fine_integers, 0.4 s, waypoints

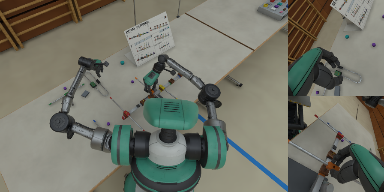R 505 80 167, -1 1 -100, -70 72 1, 13, tips 15 33 124, 23 60 125, 6 61 125, -10 43 56, -22 42 51. L 575 411 238, 0 -1 -100, -100 -1 0, 28, tips 15 -25 124, 24 -68 126, 6 -69 125, -10 -41 66, -21 -39 60. Base. Camera -261 75 1157, 59 4 -81, 5 -100 -2
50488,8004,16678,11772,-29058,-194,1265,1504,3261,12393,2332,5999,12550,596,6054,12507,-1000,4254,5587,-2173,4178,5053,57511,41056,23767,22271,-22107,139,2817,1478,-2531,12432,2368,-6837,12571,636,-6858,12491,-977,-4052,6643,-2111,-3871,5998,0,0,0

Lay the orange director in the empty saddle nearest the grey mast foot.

50236,7940,14545,11537,-29144,-193,0,1702,5138,11704,2163,4933,12173,579,5123,12116,-1012,4276,5563,-2133,4179,5048,57503,41039,23771,22272,-22107,136,2816,1494,-2476,12429,2368,-6878,12572,637,-6932,12499,-980,-4058,6644,-2084,-3864,5999,0,-4,-3
